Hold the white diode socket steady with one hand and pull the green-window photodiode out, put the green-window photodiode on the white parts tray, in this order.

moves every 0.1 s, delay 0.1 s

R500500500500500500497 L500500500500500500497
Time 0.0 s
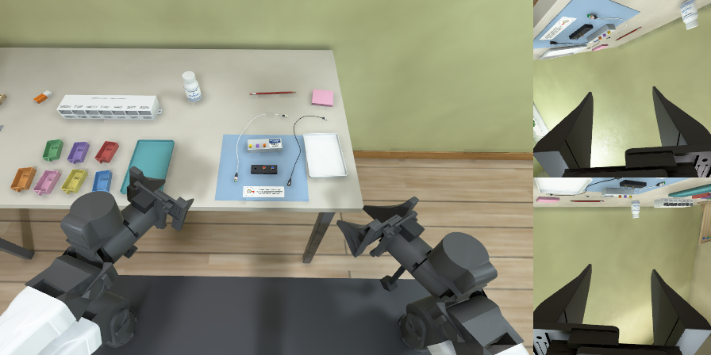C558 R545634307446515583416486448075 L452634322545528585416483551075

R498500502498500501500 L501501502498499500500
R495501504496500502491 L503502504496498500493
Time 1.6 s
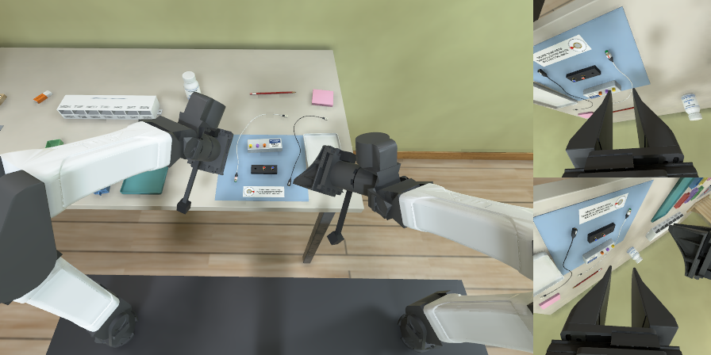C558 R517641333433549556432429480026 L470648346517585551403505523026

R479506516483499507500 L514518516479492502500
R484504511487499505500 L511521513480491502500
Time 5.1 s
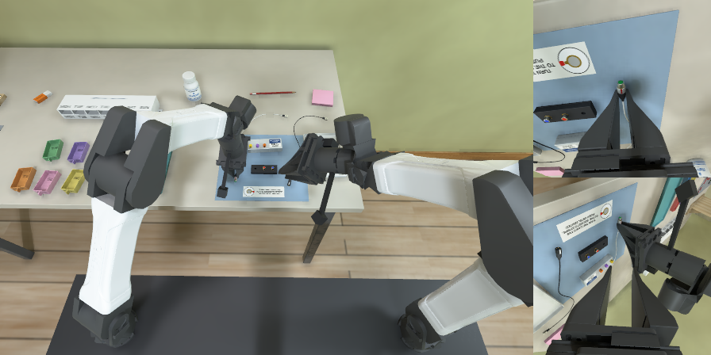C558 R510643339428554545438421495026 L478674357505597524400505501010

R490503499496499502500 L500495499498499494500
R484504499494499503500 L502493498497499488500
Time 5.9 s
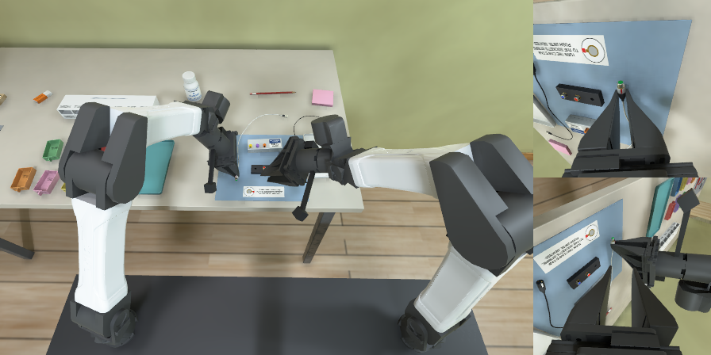C558 R496648340423554534445417508026 L479669356543589514410544493010

R477506501492499505500 L502489501495497478500
R476507501492499505500 L501489501494497478500
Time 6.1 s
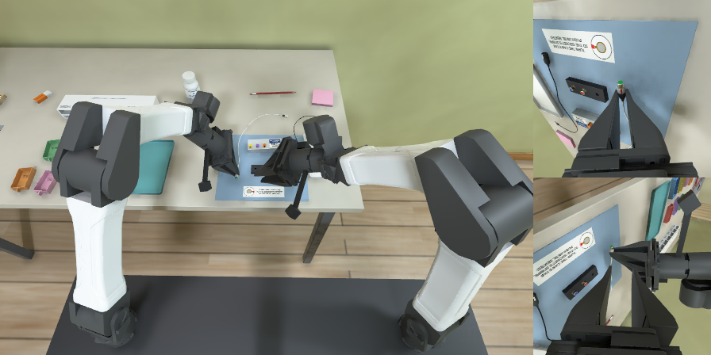C558 R493649340422554532446416511026 L479668356552585512416553491010

R476508503492499505500 L501490500494497478500
R478508504492499505500 L501491500494497478500
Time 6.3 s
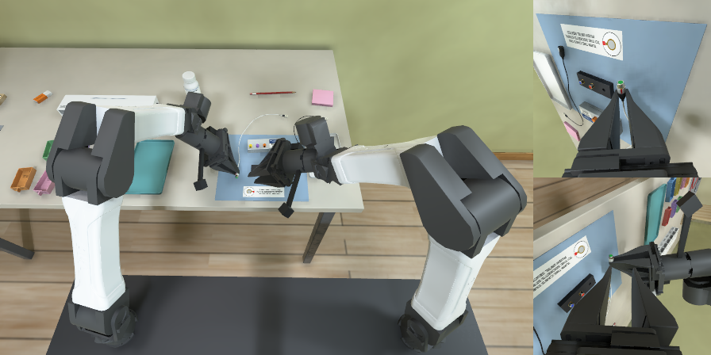C558 R488651341420553528449415516026 L479665356565575510426566486010

R480509506492499504500 L500491500494497478500
R482509509492499504500 L499491501495497479500
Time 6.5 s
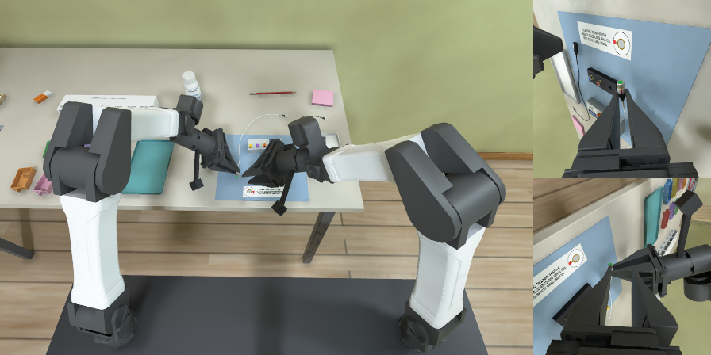C558 R484652342419552525451415520026 L479663356575566509436575482010

R486508510493499504500 L500492501495498482500
R490507507494499503500 L500494501496498486500
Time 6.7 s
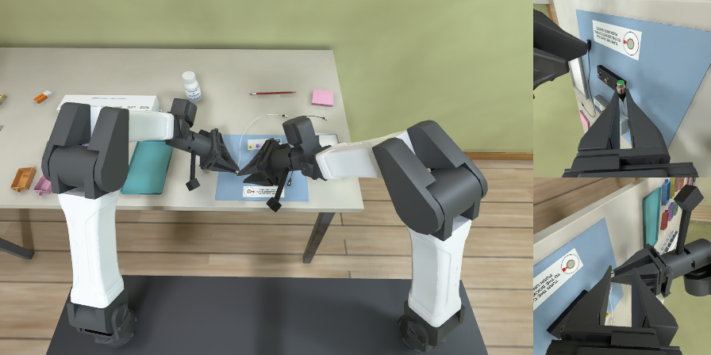C558 R482654344417551523453415524026 L479662356582557508446581479010

R494505504 L500497501498499491500
hold
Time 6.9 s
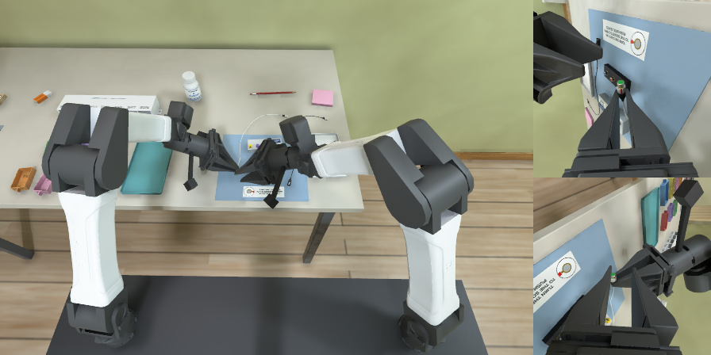C558 R481655345417551521454415525026 L479661356585552508450584477010

hold
hold
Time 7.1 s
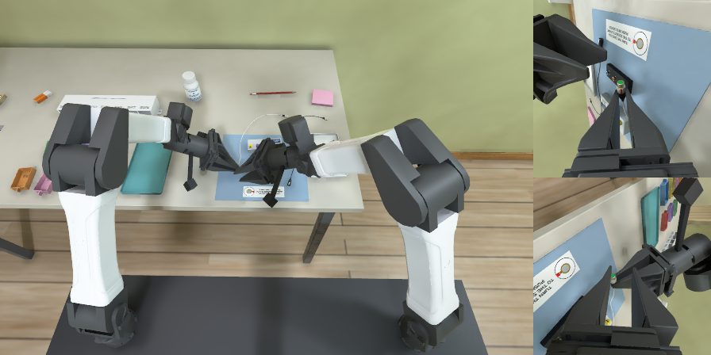C558 R480655345417551521454415525026 L479661356586551508452585478010

R499504500499499501497 L500500499
R499507503500498501500
R499510505502497501500
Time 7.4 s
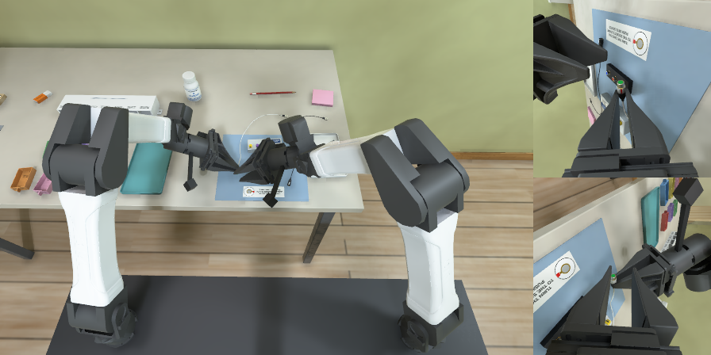C558 R480656345416551521454415525023 L479661356586551508452585478010

R499512508503497501500
R498511508503497501500
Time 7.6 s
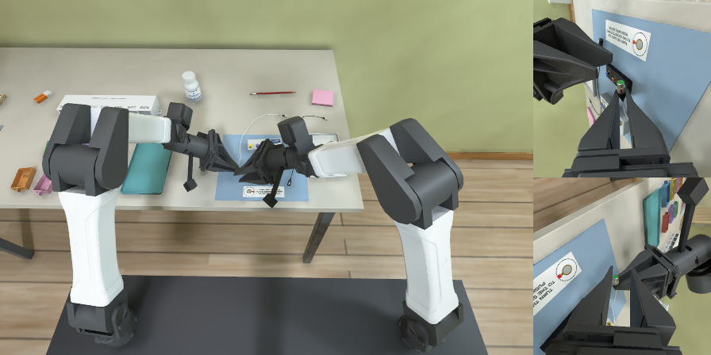C558 R480658346416550520454414524023 L479661356586551508452585477010

R496508508503497501500
R497504505502498500497
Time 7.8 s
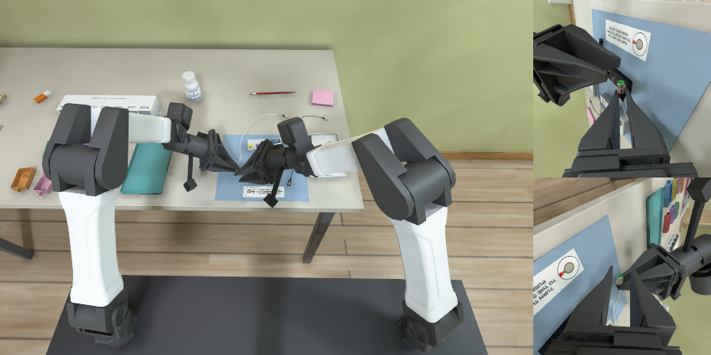C558 R480660348415550519454414522023 L479661356586551508452585477010

hold
hold
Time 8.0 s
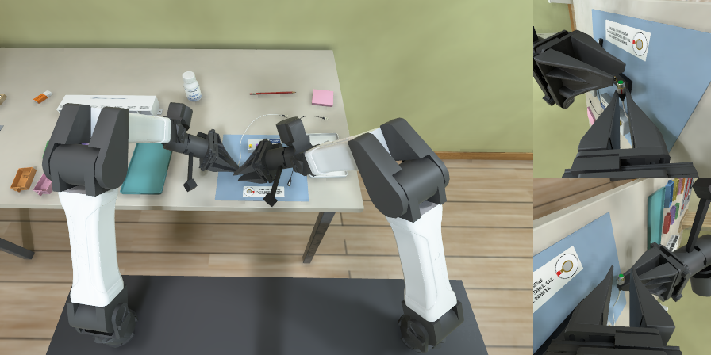C558 R479660349415549519454413520020 L479661356586551508452585477010

hold
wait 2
R500503501500500500497
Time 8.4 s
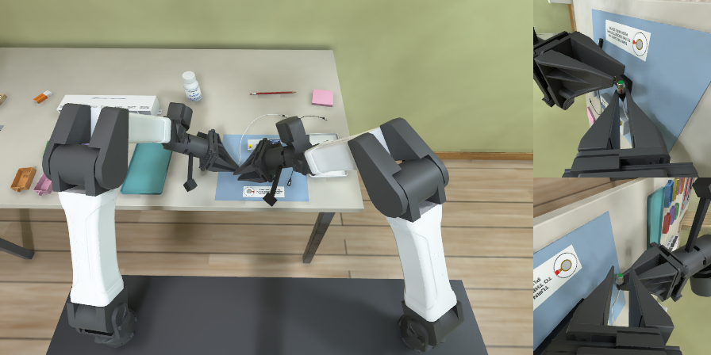C558 R479660349415549519454413520020 L479661356586551508452585477010

R499504503500500500496
R498504505
